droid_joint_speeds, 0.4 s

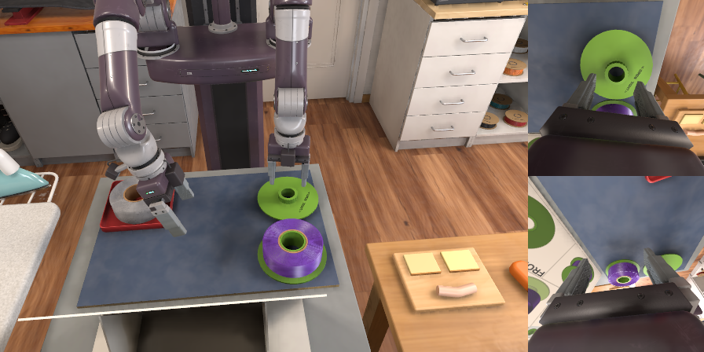R joints -2 49 21 60 24 49 -98, 581 -99 155, 4 31 -95, -100 9 -1, 94. L joints -7 29 42 87 0 22 -5, 433 144 89, 0 0 -100, 20 98 0, 68. Torso joints 747. Base. Camera 1146 38 755, -74 5 -67, 8 100 -2

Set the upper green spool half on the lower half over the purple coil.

[0.00, 0.00, 0.00, 0.00, 0.00, 0.00, 0.00, 0.00, -0.01, 0.30, 0.06, -0.19, -0.01, -0.16, 1.09, 0.28, 0.000, 0.000, 0.000, 0.000]
